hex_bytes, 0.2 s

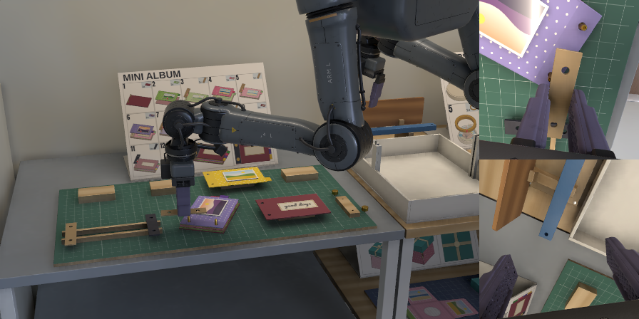R 328 510 1736, -13 98 12, 70 18 -69, 94. L -130 636 1292, 0 100 0, 13 0 -99, 23. Base. Camera 702, 0 37 93, 100 1 0

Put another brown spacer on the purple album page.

8008008008008008000009877EE8558007FBB0AD16800800800
